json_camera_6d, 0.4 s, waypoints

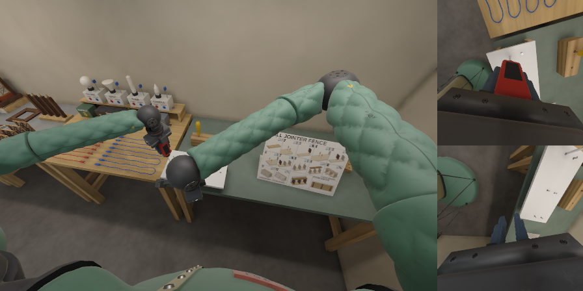R -86 165 603, 1 46 89, -33 -83 44, 18. L -268 14 802, 1 61 79, 62 -62 48, 42. Base. Camera 869, 0 -68 -74
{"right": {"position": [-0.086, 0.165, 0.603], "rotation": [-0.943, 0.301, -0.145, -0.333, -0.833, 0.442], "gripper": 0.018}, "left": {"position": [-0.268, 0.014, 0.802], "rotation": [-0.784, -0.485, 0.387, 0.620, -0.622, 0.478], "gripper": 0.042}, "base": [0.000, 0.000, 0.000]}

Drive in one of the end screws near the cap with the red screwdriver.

{"right": {"position": [-0.086, 0.165, 0.603], "rotation": [-0.943, 0.301, -0.145, -0.334, -0.832, 0.443], "gripper": 0.018}, "left": {"position": [-0.268, 0.021, 0.809], "rotation": [-0.777, -0.493, 0.392, 0.630, -0.621, 0.466], "gripper": 0.032}, "base": [0.000, 0.000, 0.000]}
